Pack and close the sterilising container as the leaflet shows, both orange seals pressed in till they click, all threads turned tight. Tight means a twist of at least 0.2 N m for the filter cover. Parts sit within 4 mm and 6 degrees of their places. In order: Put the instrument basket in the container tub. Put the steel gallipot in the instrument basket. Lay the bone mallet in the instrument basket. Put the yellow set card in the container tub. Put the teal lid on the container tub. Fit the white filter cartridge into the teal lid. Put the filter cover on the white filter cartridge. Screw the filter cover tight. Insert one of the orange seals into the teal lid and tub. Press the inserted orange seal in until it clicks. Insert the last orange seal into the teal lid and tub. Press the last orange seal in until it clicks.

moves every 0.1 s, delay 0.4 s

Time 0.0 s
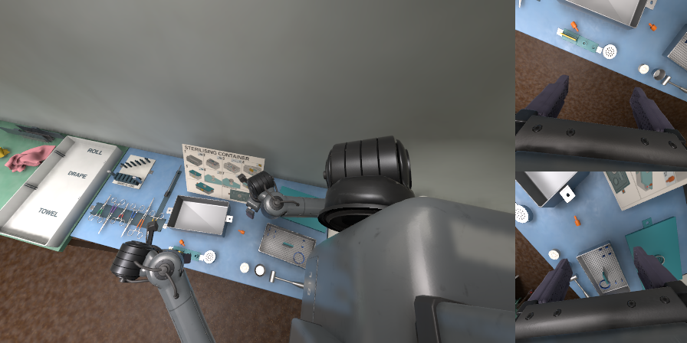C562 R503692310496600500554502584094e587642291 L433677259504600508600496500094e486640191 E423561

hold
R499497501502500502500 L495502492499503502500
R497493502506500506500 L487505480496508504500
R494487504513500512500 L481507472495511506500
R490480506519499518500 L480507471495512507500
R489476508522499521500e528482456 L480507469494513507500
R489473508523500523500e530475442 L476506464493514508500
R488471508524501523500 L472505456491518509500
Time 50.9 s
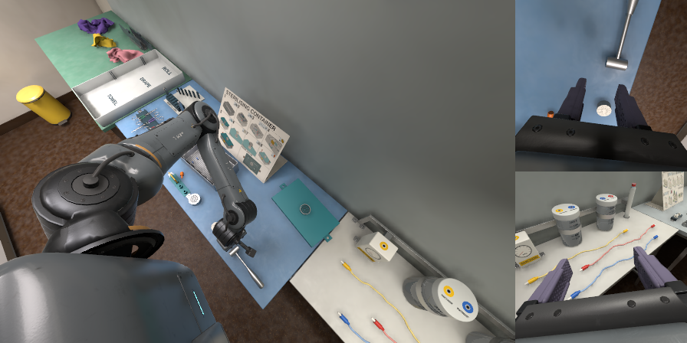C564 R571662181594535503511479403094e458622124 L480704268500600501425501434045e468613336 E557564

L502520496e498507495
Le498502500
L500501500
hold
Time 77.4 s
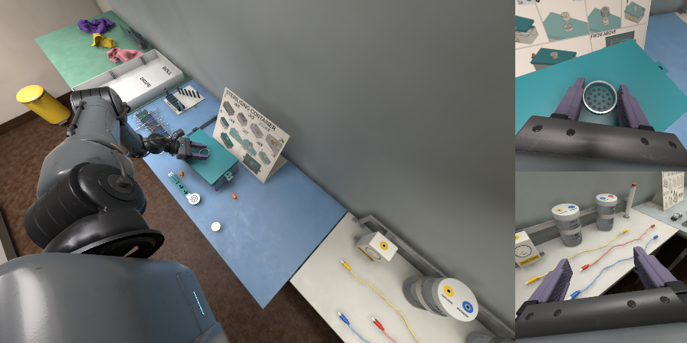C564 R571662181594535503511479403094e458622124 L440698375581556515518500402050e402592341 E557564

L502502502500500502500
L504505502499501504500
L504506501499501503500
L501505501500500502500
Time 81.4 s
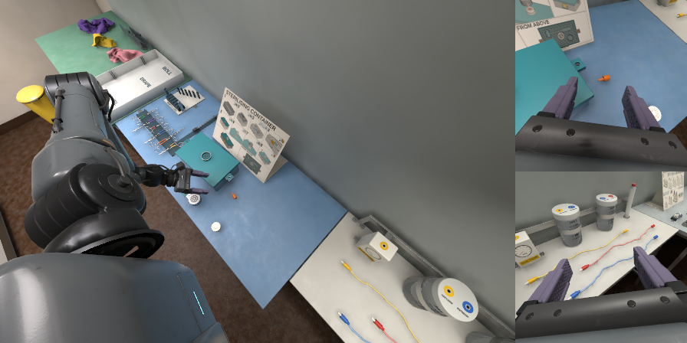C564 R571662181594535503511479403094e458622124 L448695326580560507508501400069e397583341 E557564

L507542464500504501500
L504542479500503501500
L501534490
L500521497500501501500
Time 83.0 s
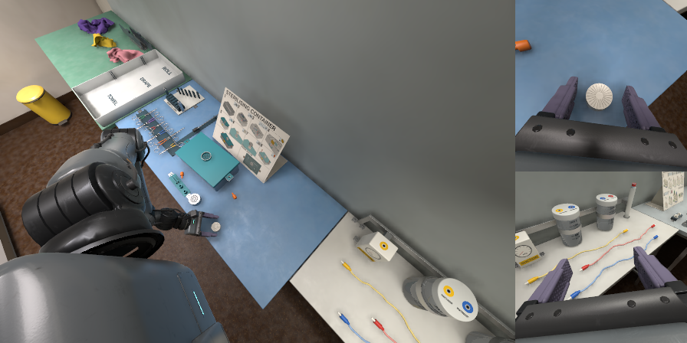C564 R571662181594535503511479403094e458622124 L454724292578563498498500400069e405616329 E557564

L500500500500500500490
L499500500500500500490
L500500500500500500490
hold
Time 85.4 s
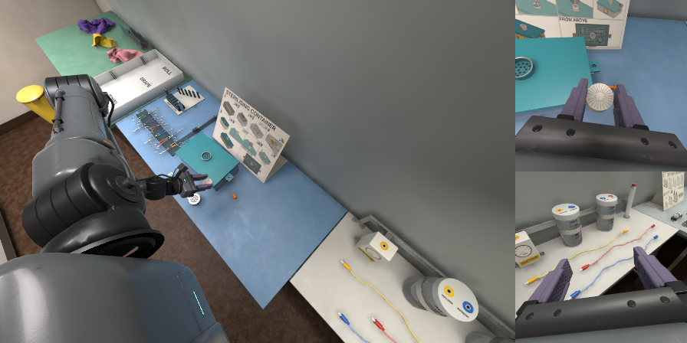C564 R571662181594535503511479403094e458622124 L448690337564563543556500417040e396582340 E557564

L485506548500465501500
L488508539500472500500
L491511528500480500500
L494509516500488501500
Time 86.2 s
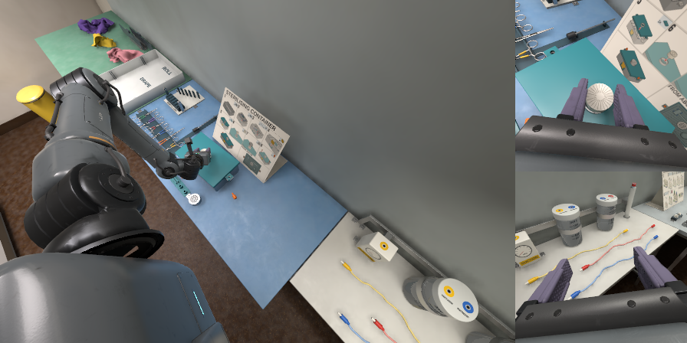C564 R571662181594535503511479403094e458622124 L437695377499563578600500502040e400582342 E557564

L501501500
L501505500
L501509500
L500510499
L500509500
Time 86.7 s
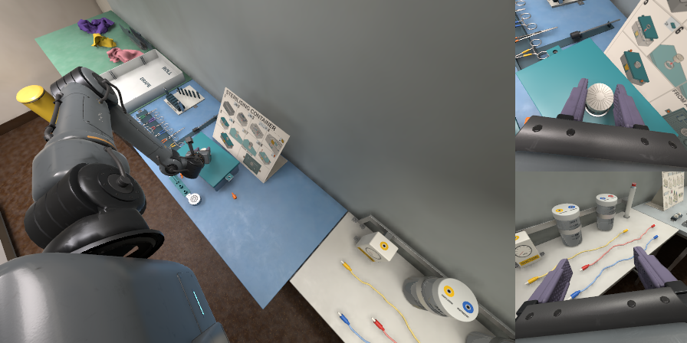C564 R571662181594535503511479403094e458622124 L437695377497563577600500504040e400581343 E557564

L500508500e507507502
L500507500
L500505499
L500504499
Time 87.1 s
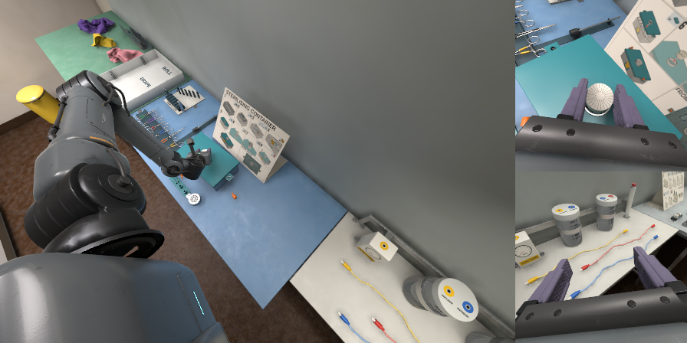C564 R571662181594535503511479403094e458622124 L437699377497563577600500504040e401585343 E557564

L500504499
hold
L500504499
L500507497499501500500
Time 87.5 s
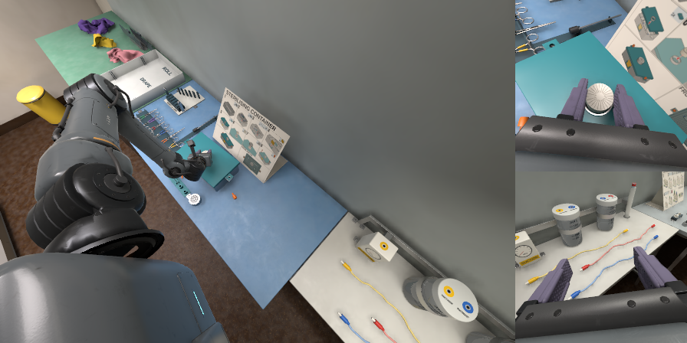C564 R571662181594535503511479403094e458622124 L437701378497563578600500504040e403586343 E557564

L500511496
L501514495498501501500
L501515493497502501500
L500513493
L500513492
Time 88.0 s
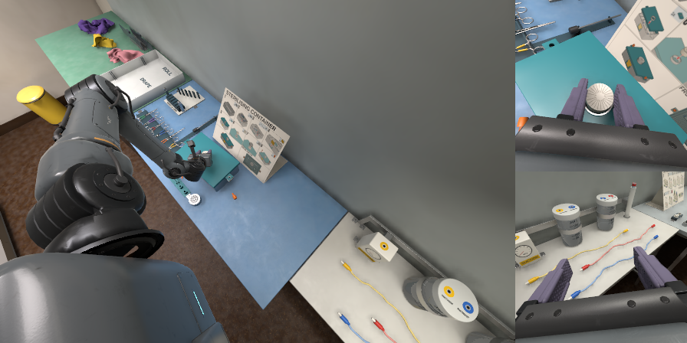C564 R570663181594535503511479403094e458622124 L437701378497562578600500504040e403587343 E557564

hold
L500513492496501501500
hold
hold
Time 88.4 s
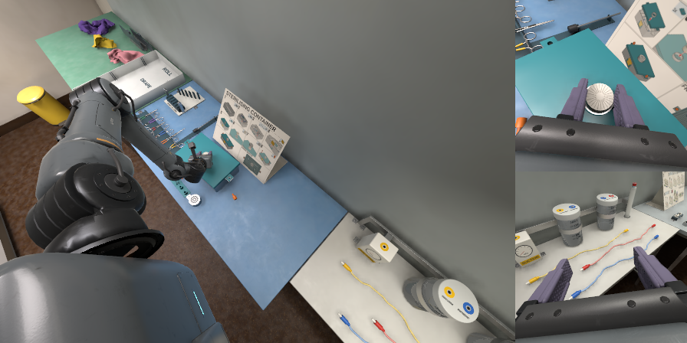C564 R570663181594535503511479403094e458622124 L437703377498562578600500503040e404589343 E557564

L500507496498500500500
L500502498499499499516
L500501499
hold
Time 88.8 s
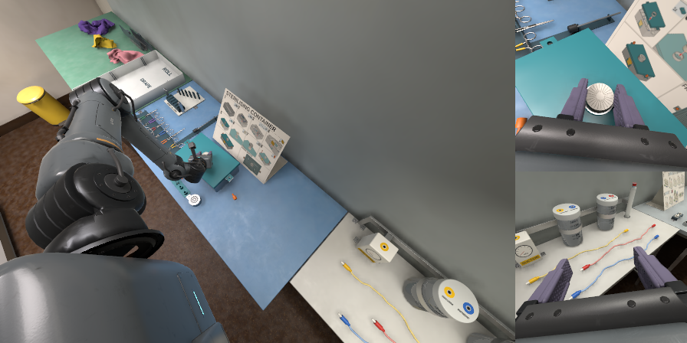C564 R570663181594535503511479403094e458622124 L437703377498562578600500503040e404589343 E557564

hold
hold
hold
L499498500
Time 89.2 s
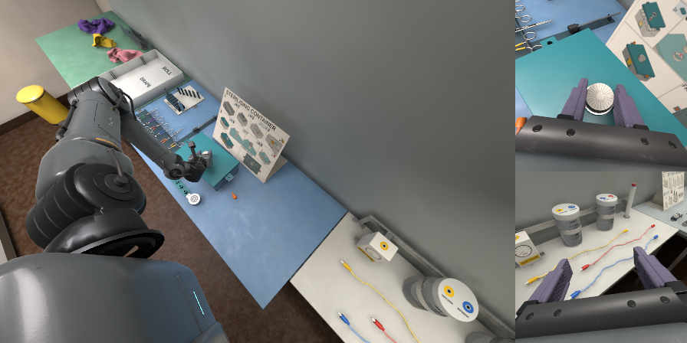C564 R571662181594535503511479403094e458622124 L437703378497563578600500503040e404588343 E557564

L499490499499498500500
L499482496497496500528
L496482488494493499500
L492486478491490499500
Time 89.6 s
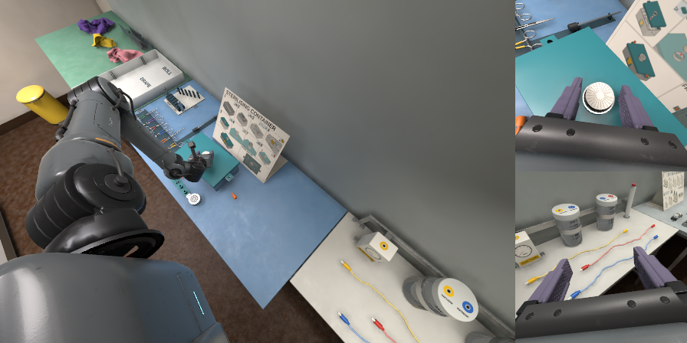C564 R571662181594535503511479403094e458622124 L437703377497563578600500504056e403587343 E557564

L491487472490488498500
L490490469489486497500
L489495466487485497500
L488498463486484496500
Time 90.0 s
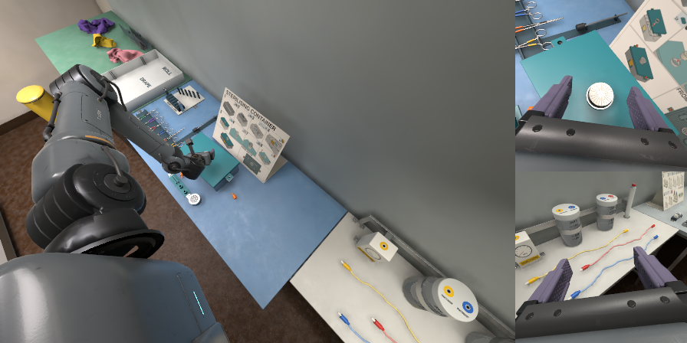C564 R571662181594535503511479403094e458622124 L436696373492568573599499512084e400580343 E557564

L486501459485481495500
L484508448482475492500
L485518443480472488500
L488531446481471485500
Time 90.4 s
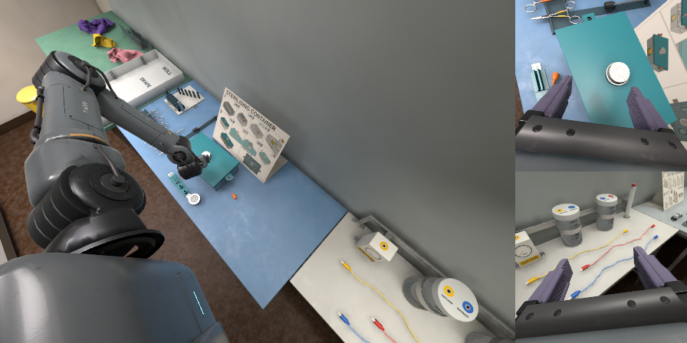C564 R571662181594535503511479403094e458622124 L432692359482580557595499532084e398573343 E557564

L492542456483472484500
L497550470485475484500
L500548483489480485500
L501536492493486489500
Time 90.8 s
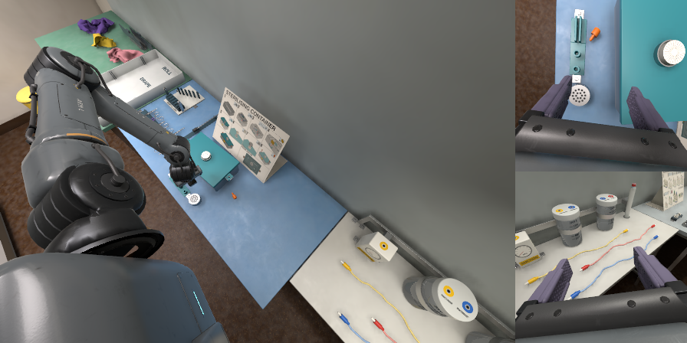C564 R571662181594535503511479403094e458622124 L425698337479594526577499564084e397570342 E557564

L501523496496492494500
L501510499499497497500
hold
L499500500
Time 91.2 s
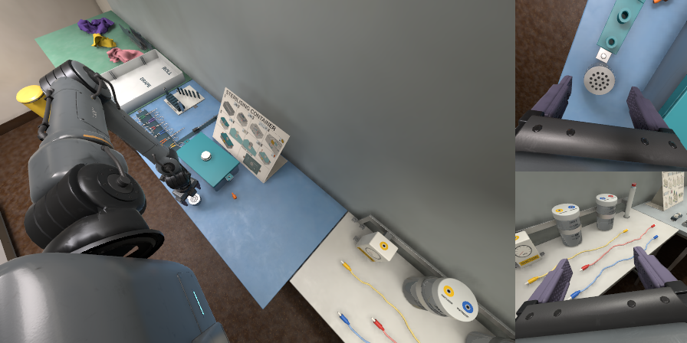C564 R570662181594535503511479403094e458622124 L423719326497600501548500588084e399579342 E557564

hold
L500503501
L500510501
L500515501
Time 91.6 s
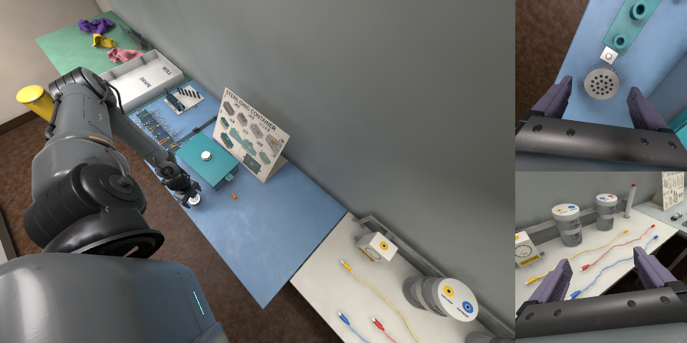C564 R570662181594535503511479403094e458622124 L423722325500600500546500589084e399581342 E557564

L501515500
L500512500500500500460
L500507500500500500460
L500503500500500500460
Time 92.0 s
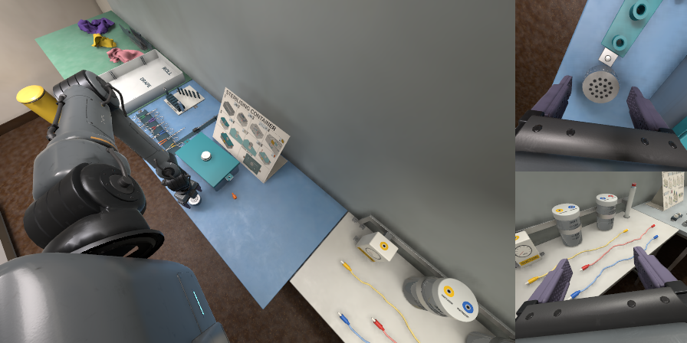C564 R571662181594535503511479403094e458622124 L423726326500600500546500589084e401585342 E557564

hold
L499500500500500500460
L499500500500500500460
L500500500500500500490
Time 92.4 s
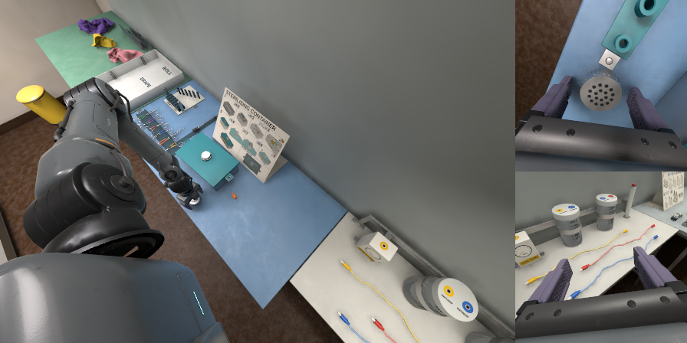C564 R571662181594535503511479403094e458622124 L424729326500600500546500589079e402588342 E557564

L500500500500500500490
L500500500500500500490
hold
hold
L500492500
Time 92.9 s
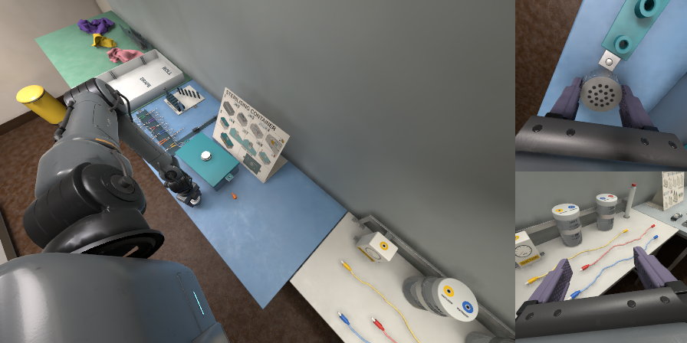C564 R571662181594535503511479403094e458622124 L423729326500600500546500589057e402588342 E557564

L500483500
L500476501
L500470501500498500500
L501463502500489500500
L502457505500479500500
L503458512500470500500
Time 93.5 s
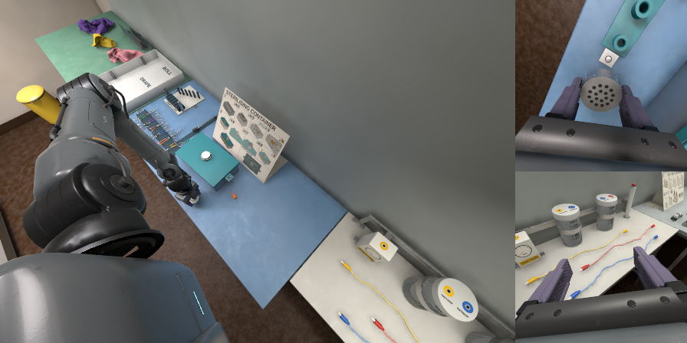C564 R571662181594535503511479403094e458622124 L423723326500600500546500589057e400582342 E557564

L505463520500463500500e487468491
L507471526499461500500
L509479531499461500500
L509487534500461500500
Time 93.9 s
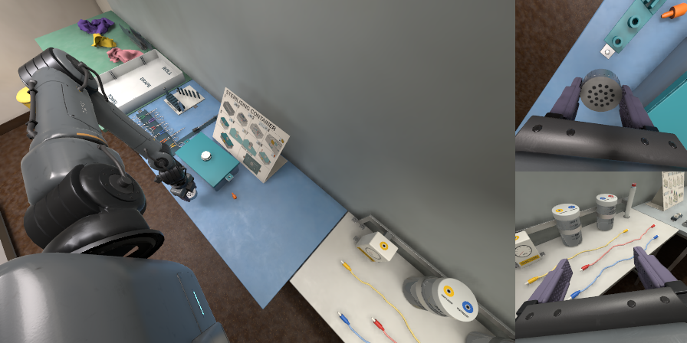C564 R571662181594535503511479403094e458622124 L424705328500600501518499598057e395566341 E557564

L509492535500461500500
L509496536500461500500
L510499537500461500500
L511501537500461500500
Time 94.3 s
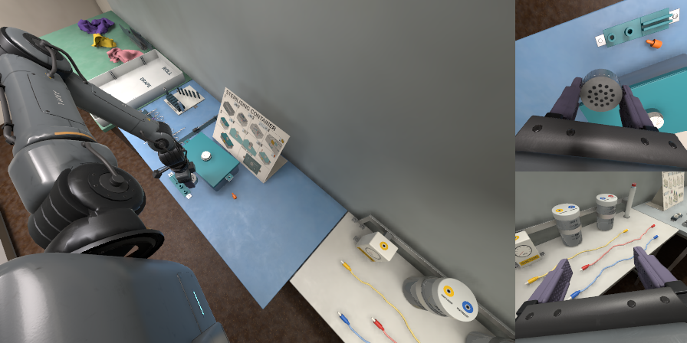C564 R571662181594535503511479403094e458622124 L428695341500600500460500591057e391559338 E557564

L510503539501461500500
L511506540501462500500
L510509538500465500500
L508512528500473500500
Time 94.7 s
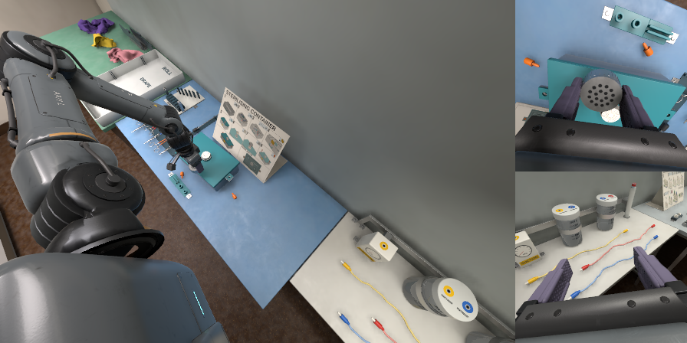C564 R571662181594535503511479403094e458622124 L432694355500600499419500559057e393562339 E557564

L504514517500482500500
L501510507501491500500
L500503502501497500500
hold
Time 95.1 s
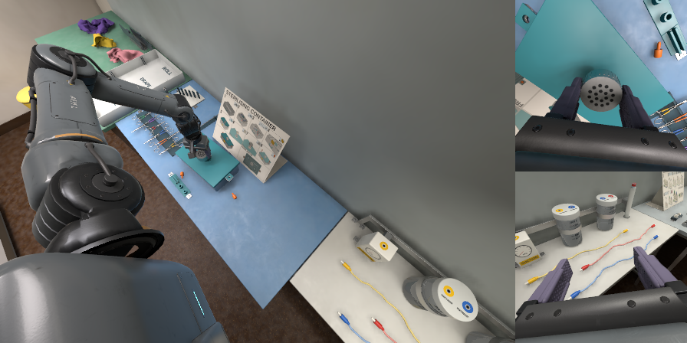C564 R571662181594535503511479403094e458622124 L437698373500600500400500505057e399571343 E557564

hold
L501506500
L501512501
L501514500
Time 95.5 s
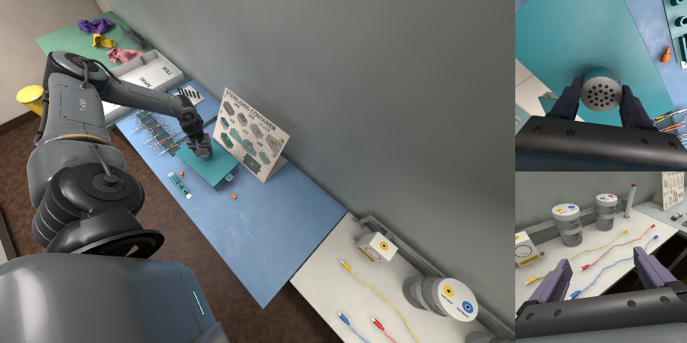C564 R571662181594535503511479403094e458622124 L437701375500600500400500496057e400573344 E557564

L500511500
L500506500
L499503500
hold
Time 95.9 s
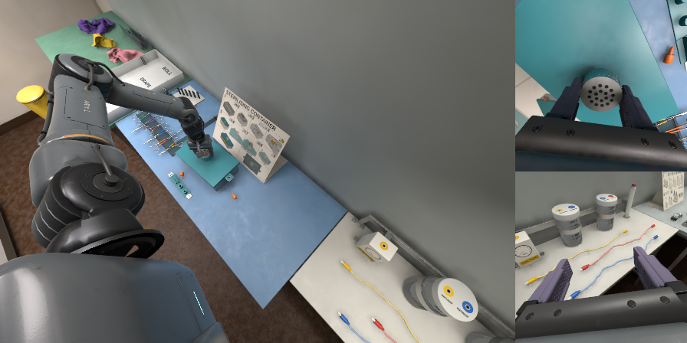C564 R571662181594535503511479403094e458622124 L437705375500600500400500496057e402576345 E557564

hold
L499503500500518500500
L499503500500537500500
L499503500500549501500
L499503500500555501500
L499503500500557500500
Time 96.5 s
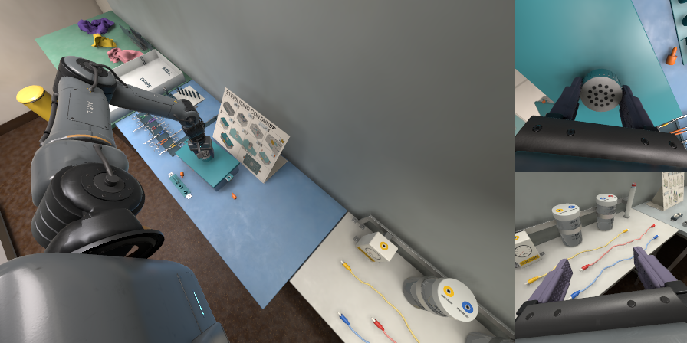C564 R571663181594535503511479403094e458622124 L438706375500600500400500500057e403577345 E557564

L499503500500558501500
L499503500501558501500
L499502500501558500500
L499502500500558501500
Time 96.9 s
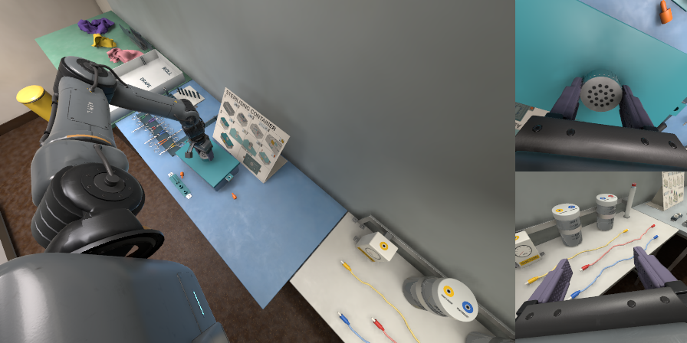C564 R571662181594535503511479403094e458622124 L438706375500600500427500568057e403577345 E557564

L499502500501558501500
L499502500501558500500
L499502500500558500500
L499502501501558500500
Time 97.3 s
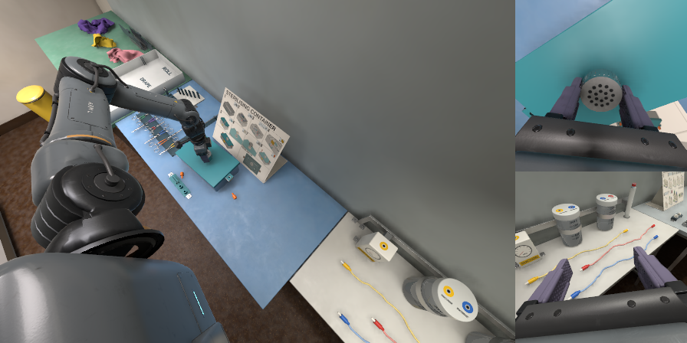C564 R571662181594535503511479403094e458622124 L438706375500600500505500600057e403577345 E557564

L499502501501559500500
L499501501501558500500
L499501501501558500500
L499501501500558500500
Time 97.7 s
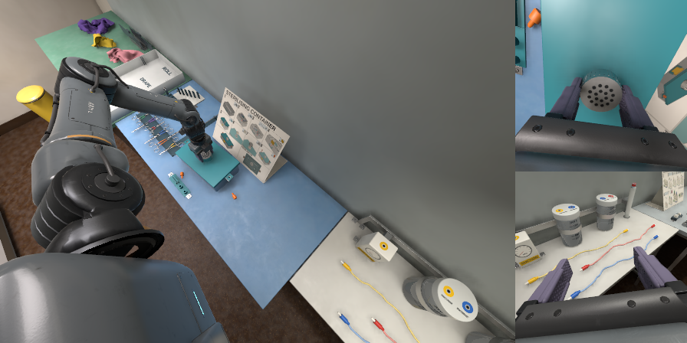C564 R571662181594535503511479403094e458622124 L438706375500600500579500561057e403577345 E557564

L499501501500558500500
L500501500501558500500
L500501500501558500500
L500501500500558500500
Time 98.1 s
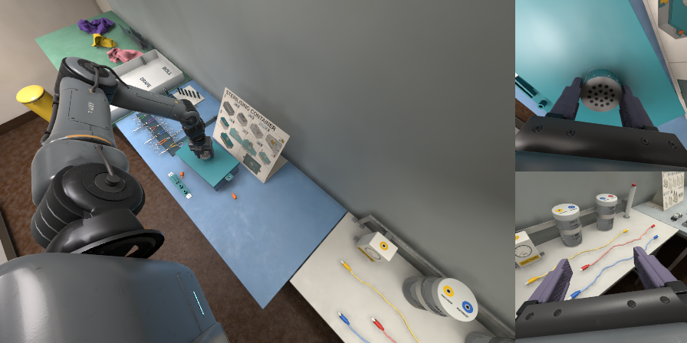C564 R571662181594535503511479403094e458622124 L437706375500600500599500489057e403577345 E557564

L500501500500557501500
L500500500500557501500
L500500500500557500500
L500500500500552500500
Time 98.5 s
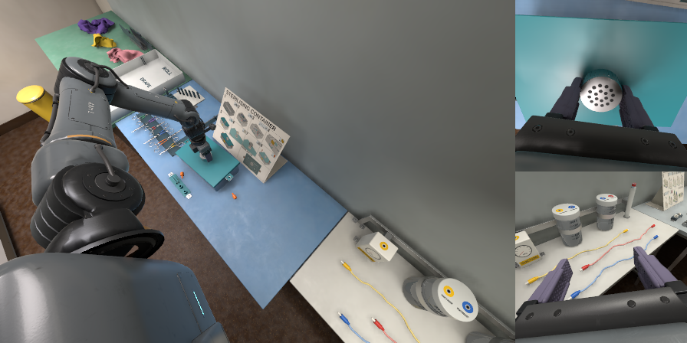C564 R571662181594535503511479403094e458622124 L437706375500600501555500417057e403577345 E557564

L500500500500543500500
L500500500500525500500
hold
hold
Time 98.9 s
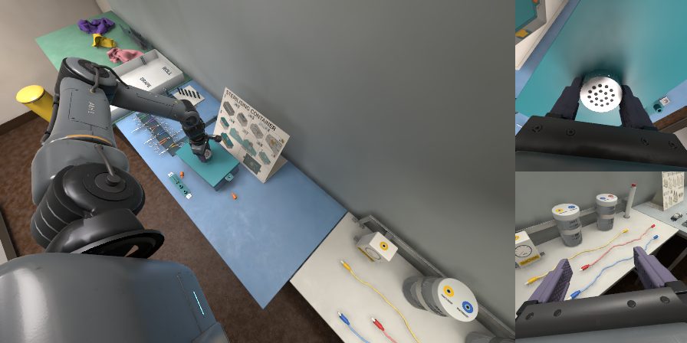C564 R571662181594535503511479403094e458622124 L437706375500600500463500407057e403577345 E557564

hold
L500500500500500500515
hold
hold
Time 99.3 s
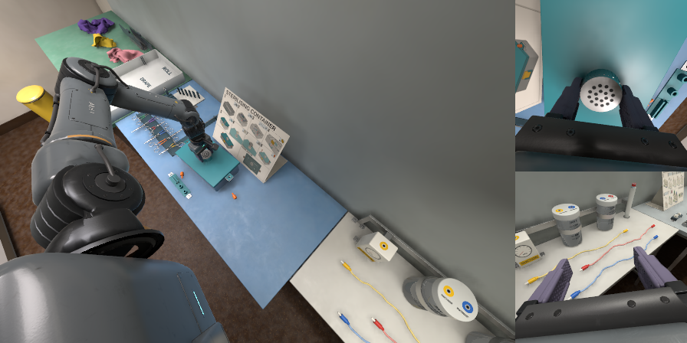C564 R571662181594535503511479403094e458622124 L437706375500600500436500423057e403577345 E557564

hold
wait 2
L500500500500491500500
L500499500500475500500
L500499500500462500500
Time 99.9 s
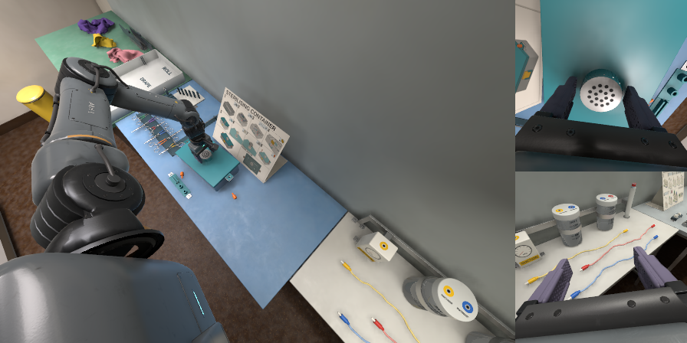C564 R571662181594535503511479403094e458622124 L437706375500600500436500423072e403577345 E557564

L500500500500453500500
L500500500500449500500
L500500500500448500500
L499500500500447500500
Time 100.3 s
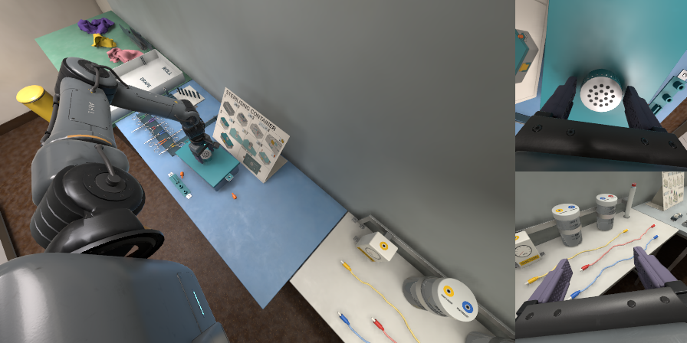C564 R571662181594535503511479403094e458622124 L437706375500600500458500409072e403577345 E557564

L500500500500447500500
L500500500500447500500
L500500500500447500500
L500500500500447500500
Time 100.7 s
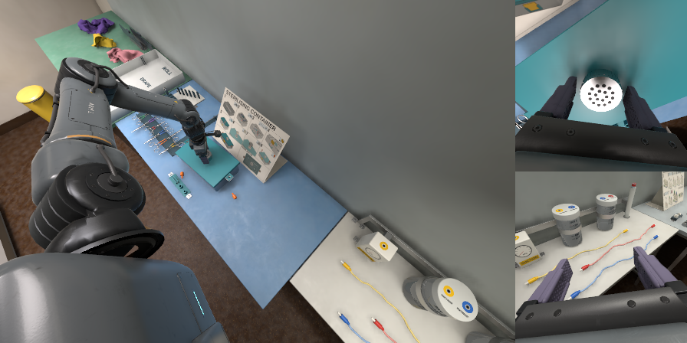C564 R571662181594535503511479403094e458622124 L437706375500600500523500403072e403577345 E557564

L500500500500447500500
L500500499500448500500
L500500500500448500500
L500500500500447500500
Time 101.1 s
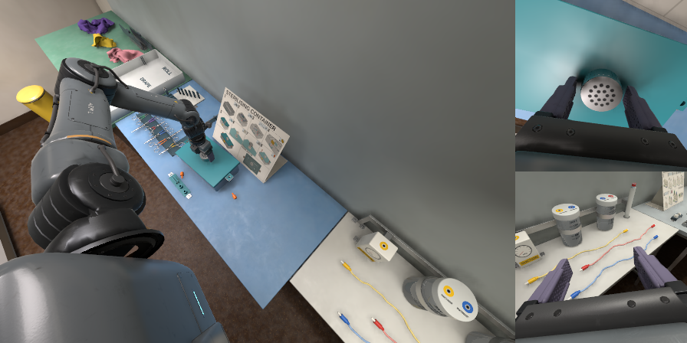C564 R571662181594535503511479403094e458622124 L437706375500600500586500449072e403578345 E557564

L500500500500447500500
L500500500500447500500
L500500500500448500500
L500500500500448500500
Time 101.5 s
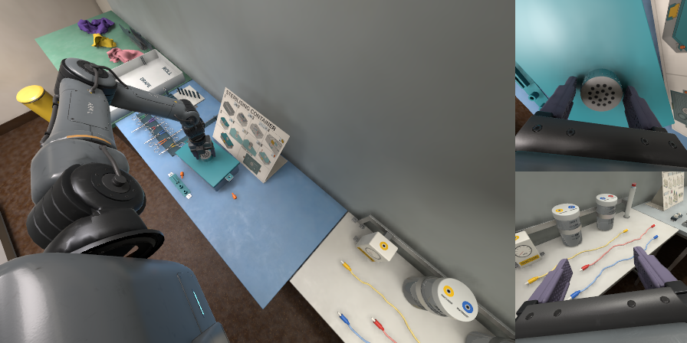C564 R571662181594535503511479403094e458622124 L437706375500600500593500536072e402578345 E557564

L500500500500447500500
L500500500500447500500
L500500500500447500500
L500500500500450500500
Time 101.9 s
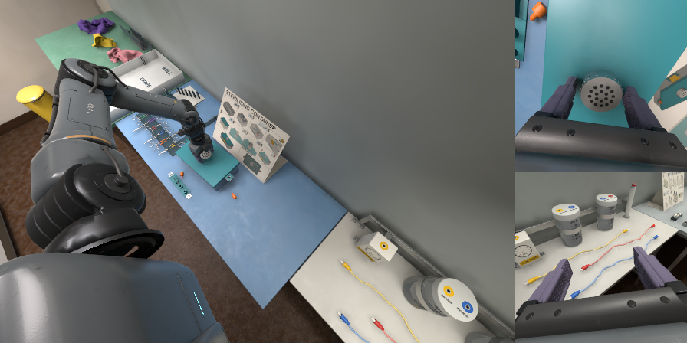C564 R571662181594535503511479403094e458622124 L437706375500600500548500588072e402578344 E557564

L500500500500456500500
L500500500500469500460
L500500500500486500460
L500500500500496500460
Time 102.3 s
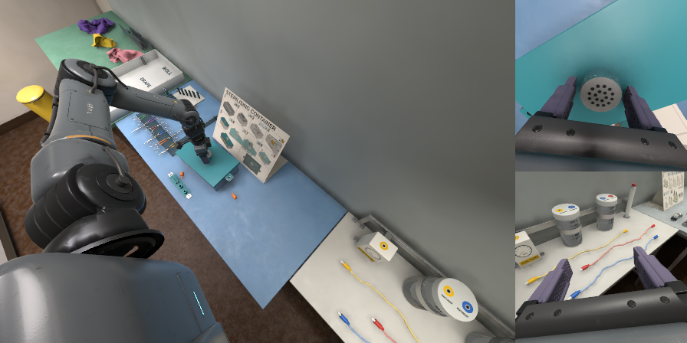C564 R571662181594535503511479403094e458622124 L437706375500600500461500592072e402578344 E557564

L501500500500500500460
L500500500500501500460
L500500500500500500490
L500500500500500500490
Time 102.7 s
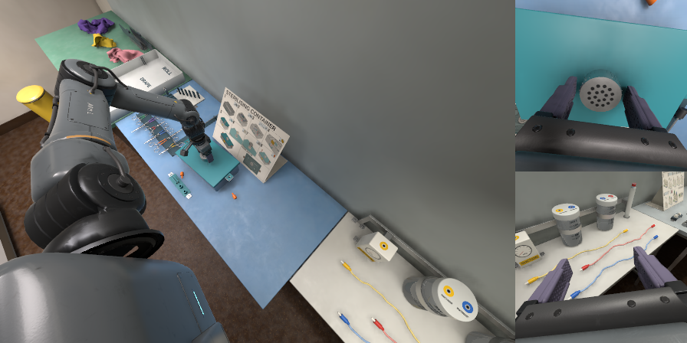C564 R571662181594535503511479403094e458622124 L437706375500600500430500572069e402578344 E557564

L500500500500500500490
hold
hold
hold
hold
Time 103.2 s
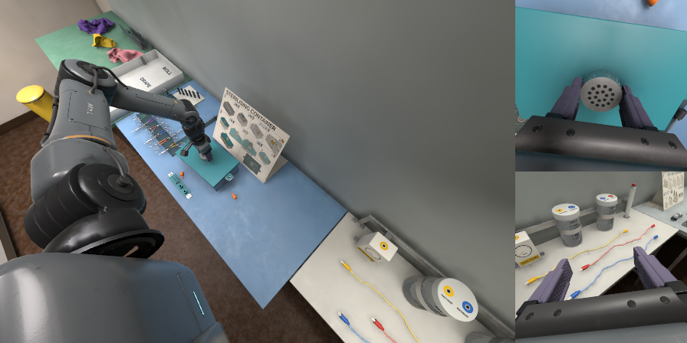C564 R571662181594535503511479403094e458622124 L437706375500600500430500571056e402578344 E557564

L500502500500517500500
L500504500500534500500
L500504500500544500500
L500504500500550500500
L500504500500553500500
L501504499500553500500
L501503499500553500500
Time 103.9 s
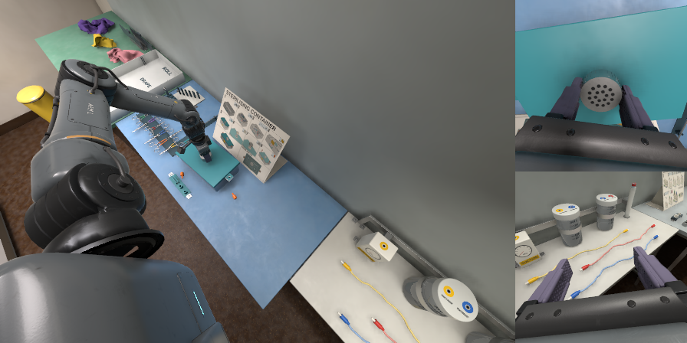C564 R570663181594535503511479403094e458622124 L437706375500600500457500590056e402578344 E557564

L500503499500553500500
L500503499500553500500
L500503499500554501500
L500503499500554501500
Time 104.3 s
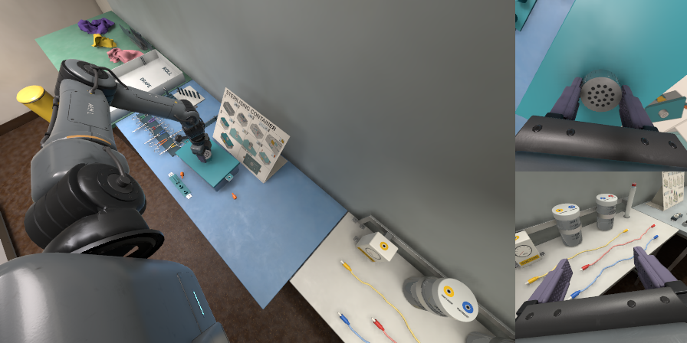C564 R570663181594535503511479403094e458622124 L437706375500600500534500594056e402578344 E557564

L500503499500553501500
L500503499500553501500
L500503499500553501500
L500502499500553501500
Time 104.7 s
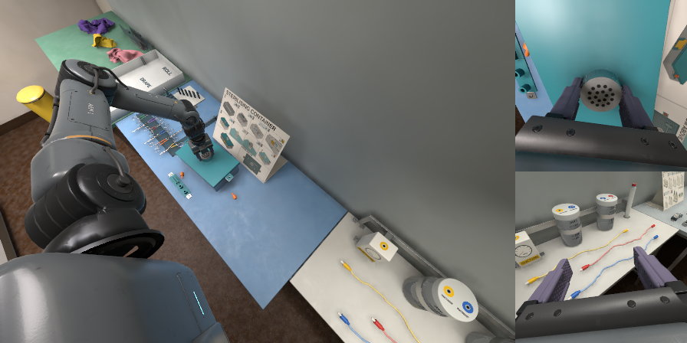C564 R571663181594535503511479403094e458622124 L437707375500600500595500532056e402578344 E557564

L500502499500553501500
L500502499501553501500
L499502499501553501500
L499502499501553501500
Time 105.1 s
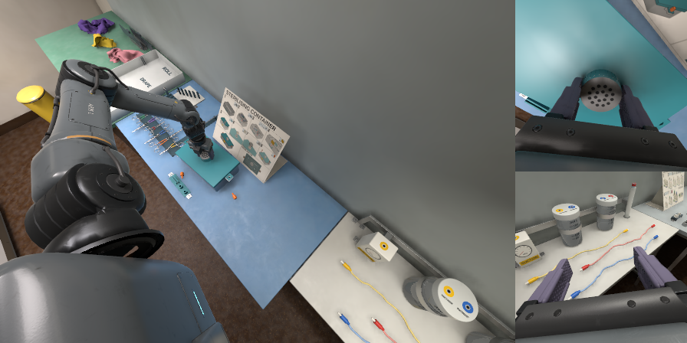C564 R571663181594535503511479403094e458622124 L437707375500600500589500455056e402578344 E557564

L499502499501552501500
L499502499501548501500
L499502500501541500500
L499501500501525500500
